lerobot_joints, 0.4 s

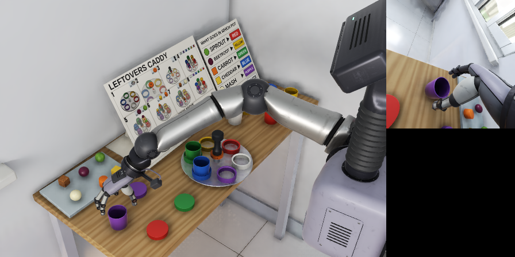R joints 104 4 56 66 -65 -31 5, 589 131 74, 0 0 -100, 65 76 0, 73, tips 12 -3 104, 20 82 106, 5 82 105, -8 34 56. Torso joints 744. Base. Camera -5 694 950, 42 -67 -61, -85 -53 0
{"j1.pos": 104.1, "j2.pos": 3.6, "j3.pos": 56.2, "j4.pos": 65.9, "j5.pos": -65.4, "j6.pos": -30.6, "j7.pos": 5.2, "grip.pos": 90, "thumb_x.pos": 12.4, "thumb_y.pos": -3.2, "thumb_z.pos": 104.4, "index_x.pos": 19.8, "index_y.pos": 81.8, "index_z.pos": 105.7, "middle_x.pos": 4.8, "middle_y.pos": 82.1, "middle_z.pos": 105.2, "ring_x.pos": -8.4, "ring_y.pos": 34.1, "ring_z.pos": 55.5, "t1.pos": 744.3, "forward.pos": 0.0, "left.pos": 0.0, "turn_left.pos": 0.0}

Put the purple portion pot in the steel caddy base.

{"j1.pos": 102.2, "j2.pos": 2.8, "j3.pos": 56.8, "j4.pos": 63.0, "j5.pos": -64.9, "j6.pos": -31.0, "j7.pos": 3.2, "grip.pos": 79, "thumb_x.pos": 12.4, "thumb_y.pos": 1.8, "thumb_z.pos": 104.5, "index_x.pos": 19.9, "index_y.pos": 77.8, "index_z.pos": 105.7, "middle_x.pos": 4.8, "middle_y.pos": 77.1, "middle_z.pos": 105.2, "ring_x.pos": -8.4, "ring_y.pos": 34.1, "ring_z.pos": 55.6, "t1.pos": 744.3, "forward.pos": 0.0, "left.pos": 0.0, "turn_left.pos": 0.0}
